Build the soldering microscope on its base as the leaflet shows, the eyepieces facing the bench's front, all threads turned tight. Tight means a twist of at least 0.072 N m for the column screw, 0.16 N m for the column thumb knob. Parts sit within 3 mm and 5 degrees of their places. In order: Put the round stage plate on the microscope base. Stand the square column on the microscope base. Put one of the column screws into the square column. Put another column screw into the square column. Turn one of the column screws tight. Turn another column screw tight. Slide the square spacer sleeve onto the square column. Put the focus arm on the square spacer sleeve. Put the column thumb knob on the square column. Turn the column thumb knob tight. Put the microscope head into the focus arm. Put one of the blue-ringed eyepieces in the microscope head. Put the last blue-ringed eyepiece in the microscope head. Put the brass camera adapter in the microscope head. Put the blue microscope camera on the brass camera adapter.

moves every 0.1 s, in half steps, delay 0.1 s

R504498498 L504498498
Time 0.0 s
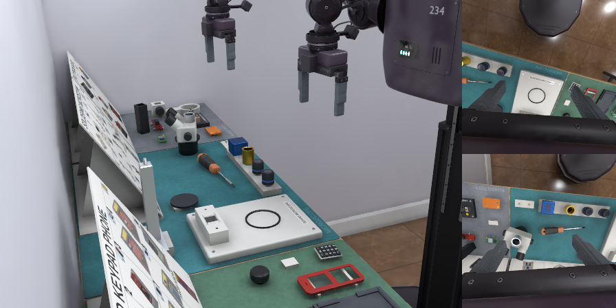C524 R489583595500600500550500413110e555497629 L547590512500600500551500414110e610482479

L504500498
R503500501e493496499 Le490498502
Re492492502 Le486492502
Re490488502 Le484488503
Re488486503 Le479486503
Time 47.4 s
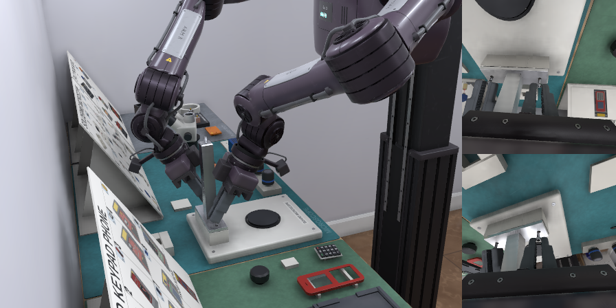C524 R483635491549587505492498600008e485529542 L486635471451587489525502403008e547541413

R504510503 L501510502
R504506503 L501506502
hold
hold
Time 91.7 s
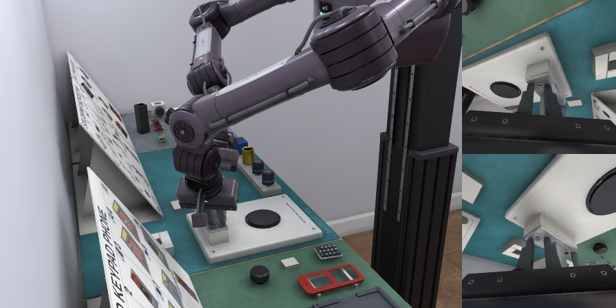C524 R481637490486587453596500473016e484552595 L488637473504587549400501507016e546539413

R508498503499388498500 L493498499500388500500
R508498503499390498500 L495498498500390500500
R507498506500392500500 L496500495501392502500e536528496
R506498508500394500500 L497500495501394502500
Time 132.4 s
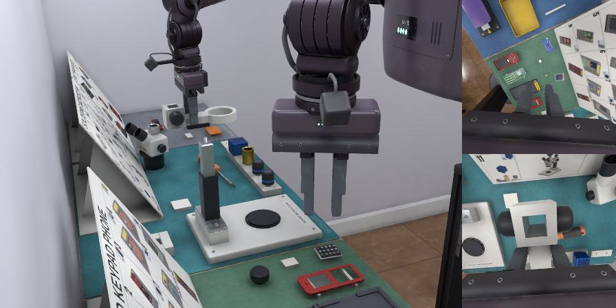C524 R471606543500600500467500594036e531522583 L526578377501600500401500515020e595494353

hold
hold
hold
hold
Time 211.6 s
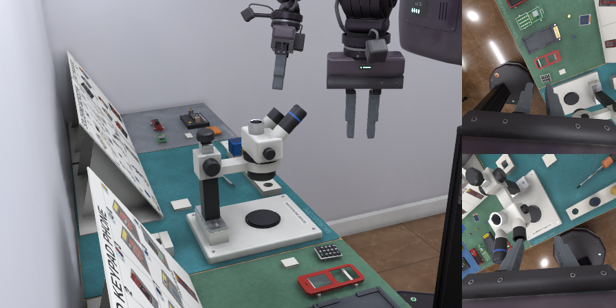C524 R522581519487596475511526596051e536499609 L551578436501600501401500516020e619494413

R475576567509500473500
R477584559508500474500e491534500
R481590558510500475500e487530486
R482590555509500478500e484534476
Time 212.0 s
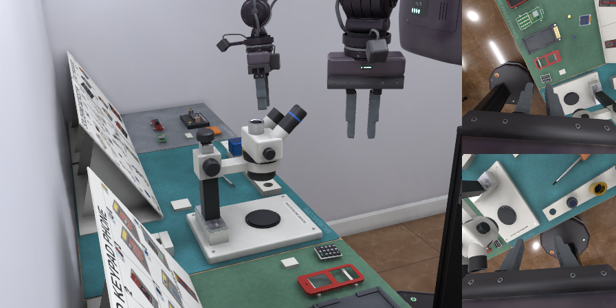C524 R516598535508598482516517597051e536507614 L551578436500600500401500516020e619494412

R481588553509500478500
R483588552509500476500
R483588552509500476500
R485584547508500479500
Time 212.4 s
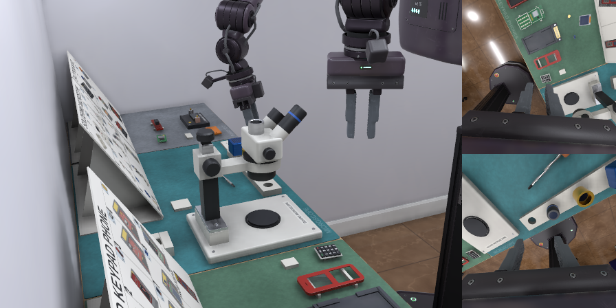C524 R511619546526596489517506598051e532516608 L551578436500600500401500516020e619494412

R497570530506500488500
R509552514503500496500
R511526504
hold
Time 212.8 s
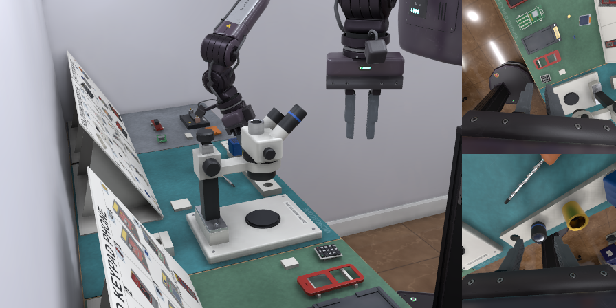C524 R510635553537593493518500598051e530525600 L550578436501600500401500516020e620494412

R503498501500500500500
hold
hold
hold
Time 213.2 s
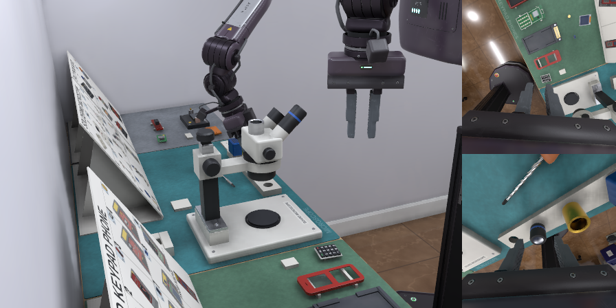C524 R510636553537593493518500598051e530526600 L551578436500600500401500516020e619494412

hold
hold
hold
R504498498
hold
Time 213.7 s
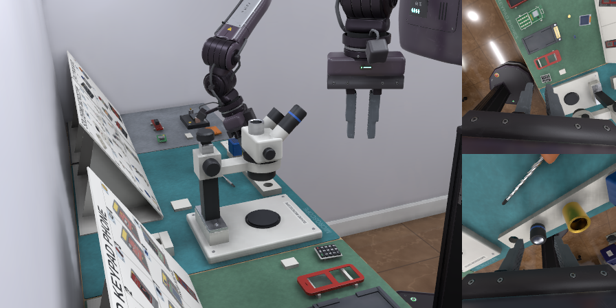C524 R510636553537593493518500598051e530526600 L551578436501600500401500516020e620494412

hold
hold
R509518500500502500500
R515536499
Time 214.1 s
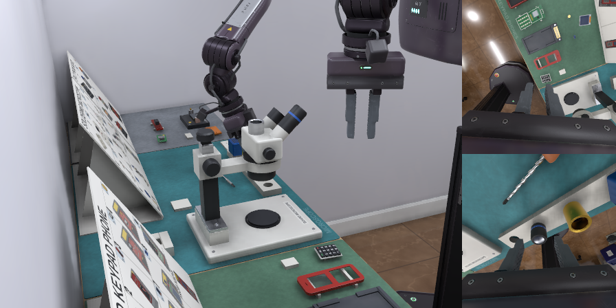C524 R510636553537593493518500598051e530526600 L551578436501600501401500516020e620494412

R514540498
R511534499
R509520500
hold
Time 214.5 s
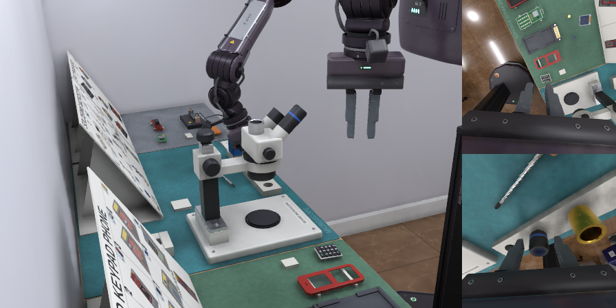C524 R513645553537593493518500598051e530531598 L551578436501600500401500516020e620494412

hold
R501498502500500500460
R501498502500500500460
R503498501500500500460
hold
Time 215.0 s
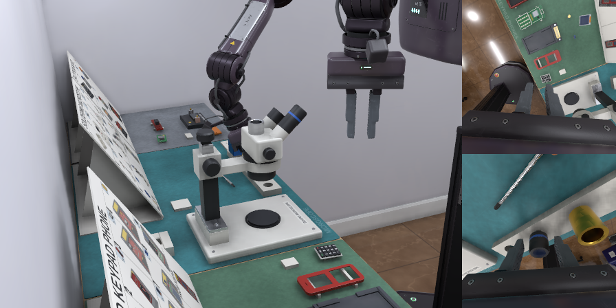C524 R513645553537593493518500598051e530531598 L551578436500600500401500516020e620494412

hold
R503500501501500502460
R503500501500500500469
hold
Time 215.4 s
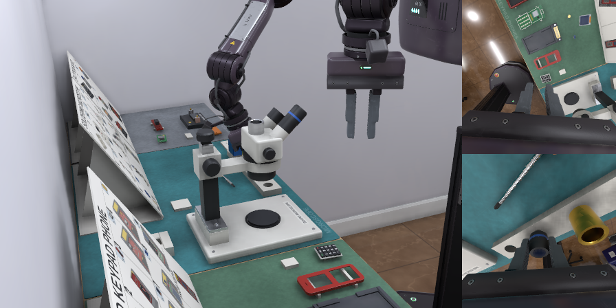C524 R513645552537593493518500598031e530531598 L551578436501600500401500516020e620494412

hold
hold
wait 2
R503474501
R503448501499500503500
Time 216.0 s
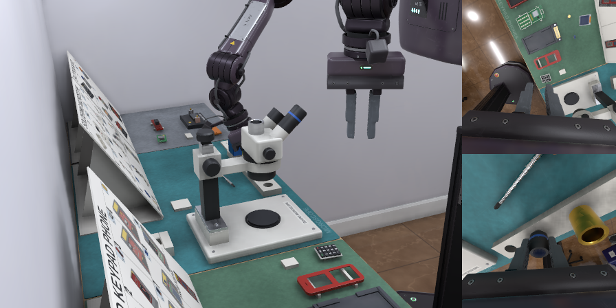C524 R513645552537593493518500598031e530531598 L551578436501600500401500516020e619494412

R506428493498500505500
R510418484496500511500
R516412468493500519500
R521412457491500524500
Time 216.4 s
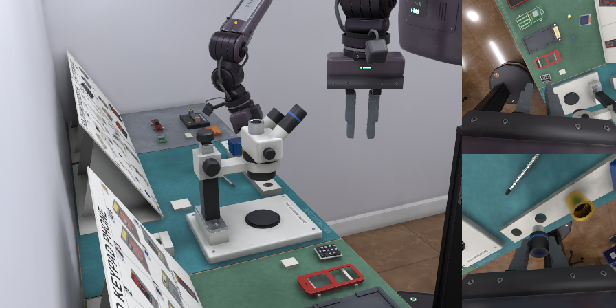C524 R514630551532594492518502598031e531523606 L551578436501600500401500516020e620494412

R523412451489500528500
R522412449489500528500e515462526
R522414448489500528500e511462515
R525416446490500529500e508466507
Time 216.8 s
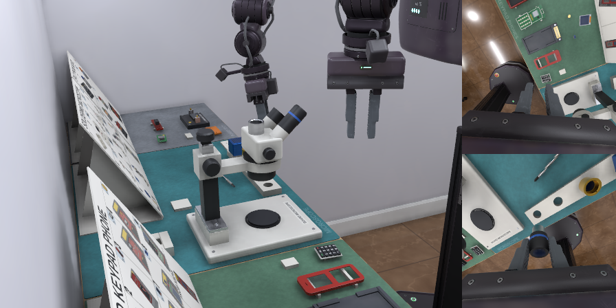C524 R518611540512598484517514598031e535514615 L551578436501600501401500516020e619494412

R528420442490500529500e503468492
R530424437490500529500
R534432433490500529500
R538438426490500529500
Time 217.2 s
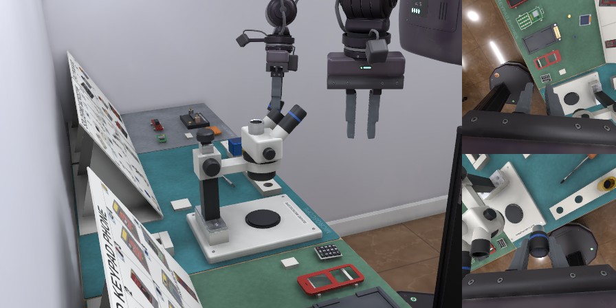C524 R524593527490597476513525596031e536507615 L551578436501600500401501516020e619494413

R540446421490498529500
R535456424491498527500e489462417
R515480442493500519500
R495504467496500511500
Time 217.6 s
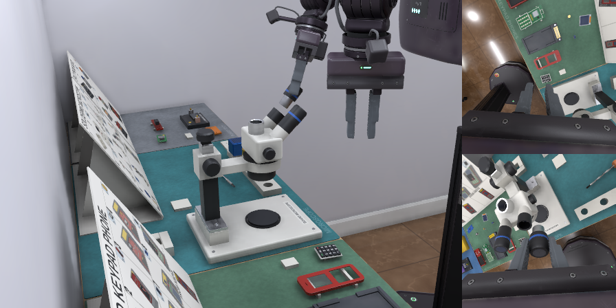C524 R532581510469590469505534594031e534499600 L551578436501600500401500516020e619494413

R490510489
hold
hold
R504498503
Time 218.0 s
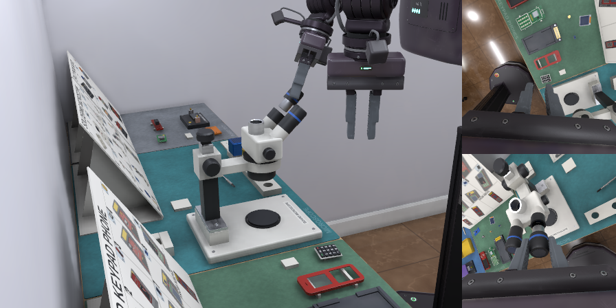C524 R530582505465588468504536593031e533498594 L551578436501600501401500516020e619494413

hold
hold
hold
hold
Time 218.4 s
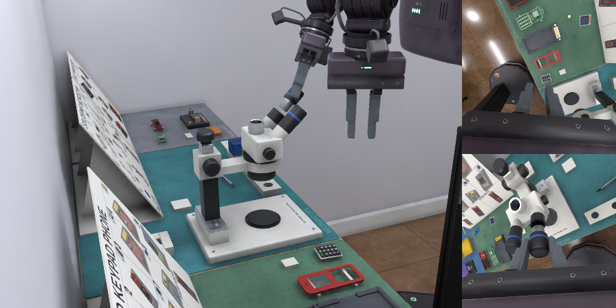C524 R531582505465588468504536593031e533498594 L551578436500600501401500516020e619494413

hold
R502500504
hold
hold
hold
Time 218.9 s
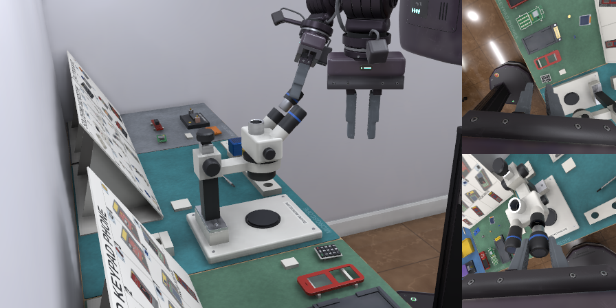C524 R531582505465588467504536593031e533499594 L551578436501600501401500516020e619494413

R497500499501502502500
R492504497
R488512497501502502500
R483518497
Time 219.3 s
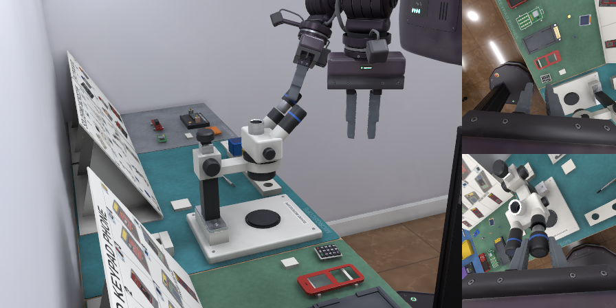C524 R529583504464588468504535593031e532499593 L551578436500600501401500516020e619494413

R480520496500500500500
R483518497
R491508500
hold
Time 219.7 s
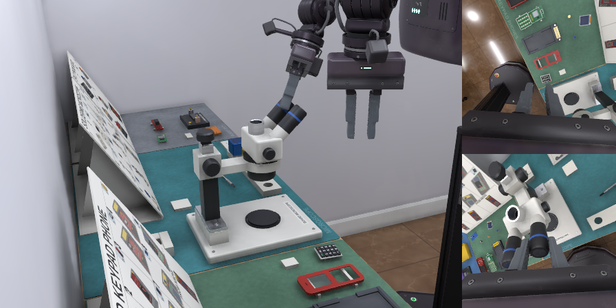C524 R525587503464588469505535593031e531502592 L551578436501600501401500516020e619494413

hold
hold
R499502503500500500514
hold
hold
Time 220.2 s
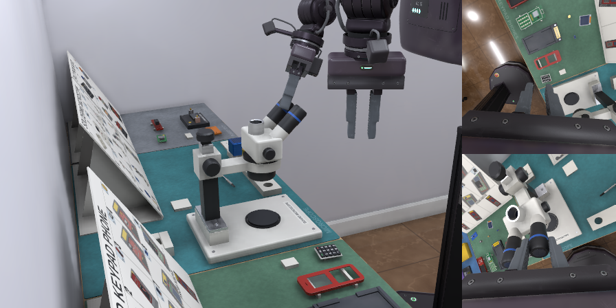C524 R525587503464588468504535593031e531502592 L551578436500600501401500516020e619494413

hold
hold
R503498501
hold
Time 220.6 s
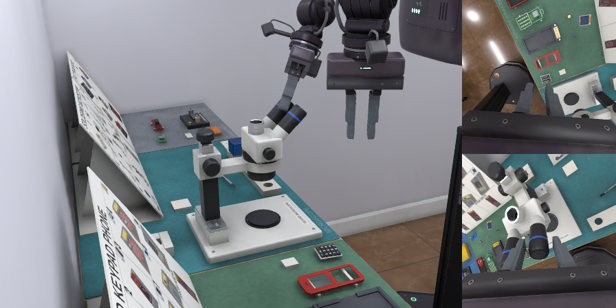C524 R525588503464588469505535594045e531502592 L551578436501600501401501516020e619494413

hold
hold
hold
R511476510
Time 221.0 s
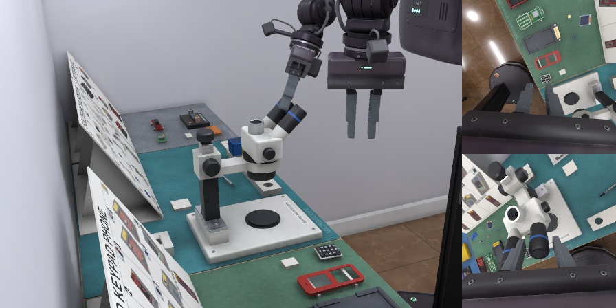C524 R525588503464588469504535594045e531502592 L551578436500600501401500516020e619494413

R517452523499502498510
R512448548498504492500
R499462572499508485500
R481490586498512477500e525514599
